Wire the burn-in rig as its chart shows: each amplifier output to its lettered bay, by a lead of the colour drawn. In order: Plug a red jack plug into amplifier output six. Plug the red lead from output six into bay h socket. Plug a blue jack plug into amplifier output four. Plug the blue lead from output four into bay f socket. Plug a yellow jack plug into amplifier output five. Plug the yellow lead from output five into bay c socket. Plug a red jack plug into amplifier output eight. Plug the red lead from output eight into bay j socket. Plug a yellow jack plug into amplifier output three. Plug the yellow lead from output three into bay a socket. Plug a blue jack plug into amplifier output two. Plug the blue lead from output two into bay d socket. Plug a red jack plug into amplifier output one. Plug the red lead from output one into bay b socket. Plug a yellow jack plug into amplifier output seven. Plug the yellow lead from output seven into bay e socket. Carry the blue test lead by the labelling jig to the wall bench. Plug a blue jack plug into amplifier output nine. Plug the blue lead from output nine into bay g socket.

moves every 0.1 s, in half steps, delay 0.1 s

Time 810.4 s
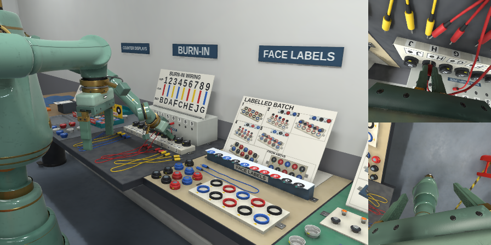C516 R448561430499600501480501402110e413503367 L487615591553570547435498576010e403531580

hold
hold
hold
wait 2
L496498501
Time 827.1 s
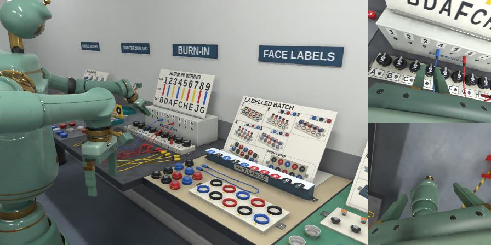C516 R448592431499600501480501402110e414527367 L447598639547576546569501427020e348554629

L377500477491496508500
L384502479494496508500
L398502483494496508500
L429502488
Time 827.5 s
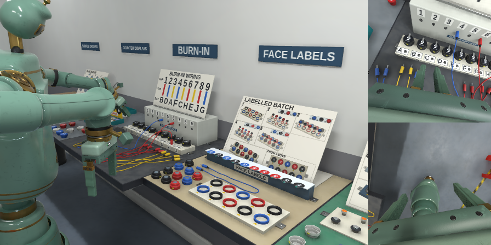C516 R448592430499600501480501402110e414527367 L422598634542580543570501429020e328541630

L458502491497498503500
L482500497
L494500500
hold
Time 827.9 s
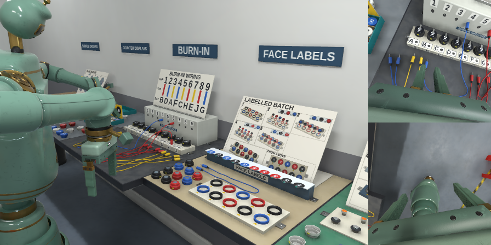C516 R448592430499600501480500402110e414527367 L414598632540581542571501430020e324537629

hold
L507512508503502497497
L516528518508504493500
L522550526512506487500
L525568529515508484500
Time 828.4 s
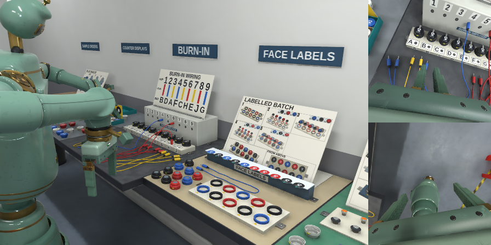C516 R448592430499600501480501402110e414527367 L416602635544578544570501429017e326540630

L517576520512506487500
L508570509508504491500
L501548502
L497526500
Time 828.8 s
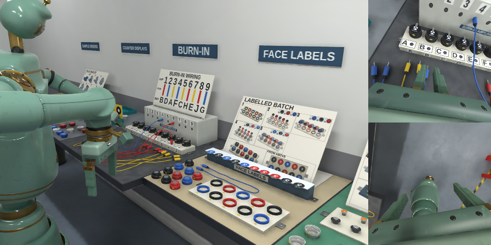C516 R448592431499600501480500402110e414527367 L419618639552571548567501426017e329547629

L497512500
hold
hold
hold
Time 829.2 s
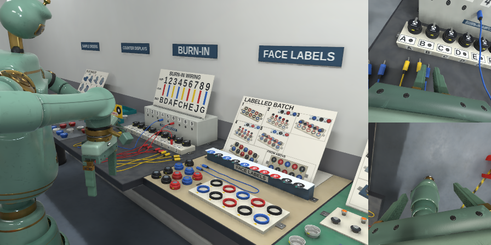C516 R448592430499600501480500402110e414527367 L419620639552571548567501426017e329548629

L500514500
L500528500
L500530500e513510500
L500524500e510508499
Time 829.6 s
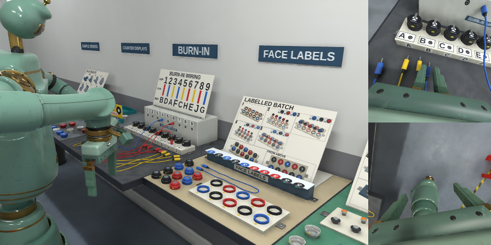C516 R448592431499600501480500402110e414527367 L419625639552571548567501426017e330550629

L500516500
L499512498500500500482
hold
hold
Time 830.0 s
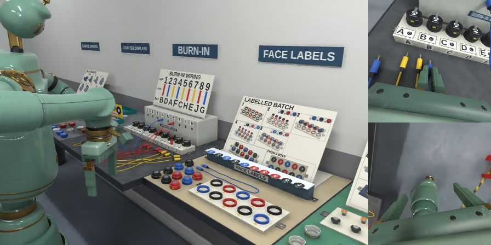C516 R448592430499600501480501402110e414527367 L419627639552570548567501426010e331552629

hold
L499500498
L499484498
L500460500501500502500
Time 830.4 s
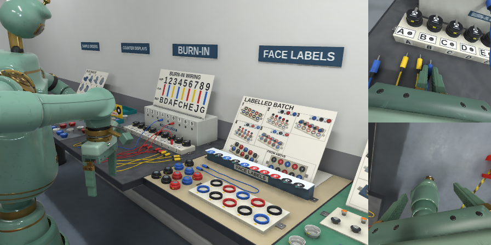C516 R448592431499600501480500402110e414527367 L419626639552571548567501426010e330551629

L500426500505506503500
L502400499511514509500
L503390497521530521500
L512394495536548532500
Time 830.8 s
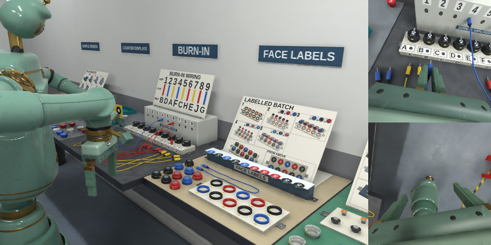C516 R448592430499600501480500402110e414527367 L420603638552571548552519417010e326541630

L529414485548564543500
L547440478554574551500
L560468472559578552500
L566490466559578552500
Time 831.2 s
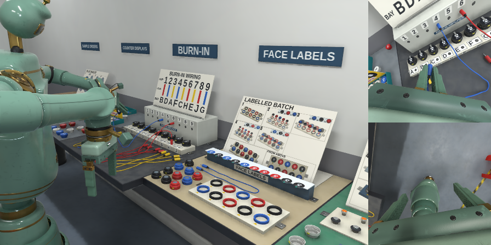C516 R448592430499600501480500402110e414527367 L431593633552571548487562423010e333544630

L568498465557578551500e577536500
L566500466559578550500
L568498465559578550500
L568498465557578551500
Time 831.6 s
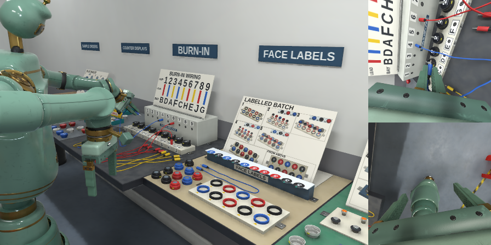C516 R448592430499600501480500402110e414527367 L446593625552571548428567480010e350551630

L568498465559578552500
L566500466557578551500
L560504469557578551500
L549512474555574548500
